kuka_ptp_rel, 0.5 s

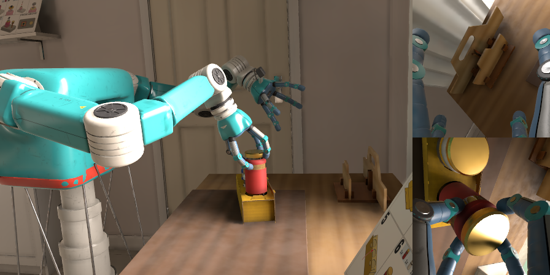R joints 72 37 -52 101 -122 86 -87, 547 -84 155, 44 19 -88, 84 -42 33, 49, tips 0 -32 123, 30 0 122, 0 30 122, -33 0 123. L joints 63 45 -36 103 -134 70 -56, 623 151 245, 74 -33 -58, -41 -91 -1, 126, tips 0 72 123, 72 0 123, 0 -73 123, -68 0 126. Torso joints 366. Base. Camera 659 -994 364, -24 96 -16, 97 23 -7

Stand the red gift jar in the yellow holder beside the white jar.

R: PTP_REL {A1 -3.70, A2 -0.60, A3 -2.97, A4 -0.30, A5 -3.93, A6 -4.00, A7 0.47}
R: GRIP(33.4)
R: SET_thumb({thumb_x 0.0, thumb_y 0.6, thumb_z -1.1})
R: SET_index({index_x -0.1, index_y -1.0, index_z -0.1})
R: SET_ring({ring_x 0.0, ring_y -1.0, ring_z -1.1})
L: GRIP(125.6)
